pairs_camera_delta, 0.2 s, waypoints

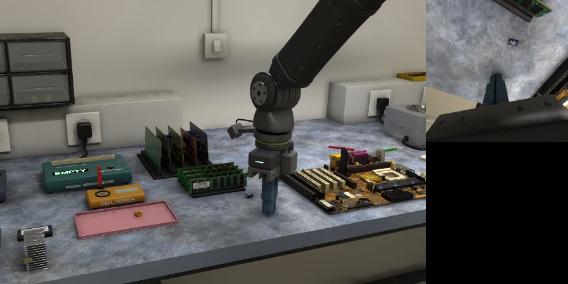R 107 122 912, -1 95 30, 49 -25 84, 2. Camera 404, 1 -95 -30

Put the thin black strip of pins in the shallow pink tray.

position x=+0 y=-15 z=-5 grip=-2
